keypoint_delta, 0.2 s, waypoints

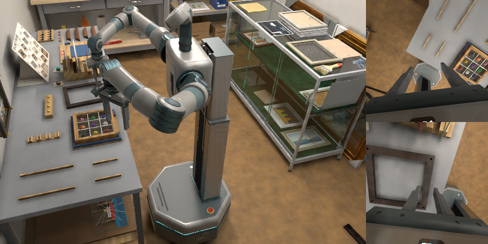R -489 1117 1769, 0 100 0, 93 0 37, 42. L -265 907 1116, 0 100 0, -84 0 55, 90. Base. Camera 1190, 1 63 78, 100 -2 0

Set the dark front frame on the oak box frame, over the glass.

R500517500500500500500500500 L500500500 B500500500
